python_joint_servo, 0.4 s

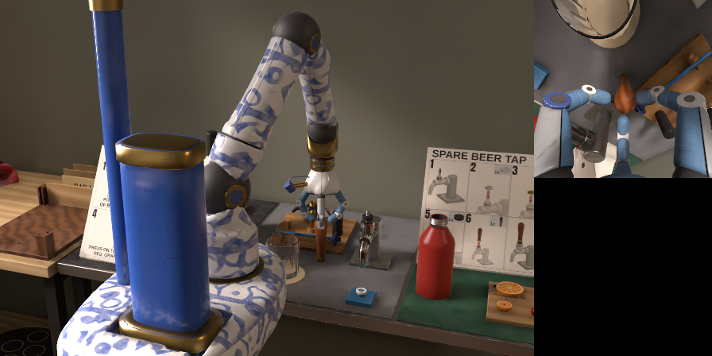R joints 35 29 26 121 -22 35 -10, 437 -90 102, 0 -1 -100, 96 27 0, 38, tips 0 -27 133, 23 14 132, -23 13 132. Torso joints 582. Base. Camera -1066 -548 786, 87 35 -34, 37 -93 -1
arm.servo_j([0.612, 0.498, 0.448, 2.108, -0.380, 0.614, -0.171])
arm.gripper.move(0.038)
arm.move_thumb(0.000, -0.027, 0.133)
arm.move_index(0.023, 0.014, 0.132)
arm.move_middle(-0.023, 0.013, 0.132)
torso.move(0.582)
base.move(0.000, 0.000, 0.000)

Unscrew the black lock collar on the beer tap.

arm.servo_j([0.587, 0.379, 0.402, 2.081, -0.220, 0.726, 0.101])
arm.gripper.move(0.040)
arm.move_thumb(0.000, -0.028, 0.133)
arm.move_index(0.024, 0.014, 0.132)
arm.move_middle(-0.023, 0.014, 0.132)
